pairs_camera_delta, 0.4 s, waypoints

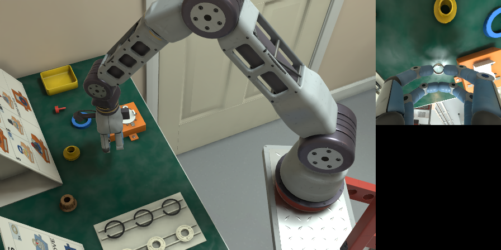R -207 49 1373, -1 63 78, -13 -77 62, 15, tips 18 -15 130, 18 16 130, -18 6 130, -18 -6 130. Camera 1165, 6 -63 -77

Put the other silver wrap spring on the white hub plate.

position x=+35 y=-97 z=+52 rotation rx=+0.0 ry=-3.0 rz=-4.2 grip=-14 thumb thumb_x=+0 thumb_y=+6 thumb_z=-3 index index_x=+0 index_y=-10 index_z=-5 middle middle_x=+0 middle_y=-10 middle_z=-6 ring ring_x=+0 ring_y=+10 ring_z=-5
